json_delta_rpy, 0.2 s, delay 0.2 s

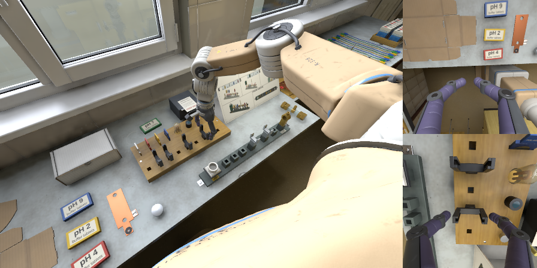R 459 -330 82, 0 0 -100, 100 0 0, 74, tips 0 -45 146, 0 45 146. L 274 329 248, -2 0 -100, 0 -100 0, 14, tips 0 16 146, 0 -15 147. Base. Head -35 51. Camera 79 -43 652, 51 -36 -78, -58 -82 0

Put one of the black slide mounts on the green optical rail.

{"right": {"grip": 0.45, "thumb": {"thumb_x": 0.0, "thumb_y": 3.7, "thumb_z": 0.0}, "index": {"index_x": 0.0, "index_y": -4.3, "index_z": 0.0}}, "left": {"grip": 0.12}}
